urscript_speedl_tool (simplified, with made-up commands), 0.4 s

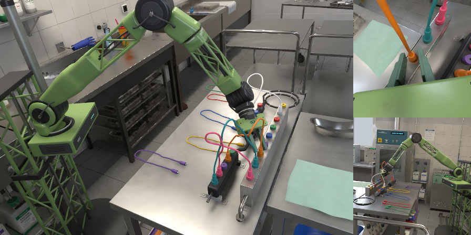R 239 701 815, 20 64 -75, -97 0 -25, 28. Base. Camera 829, -6 53 85, 99 12 0

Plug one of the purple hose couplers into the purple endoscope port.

speedl(in_tool([-0.002, 0.003, -0.056, 0.00, 0.01, -0.07]), a=5)
rq_move(187)
set_base([0.000, 0.000, 0.000])
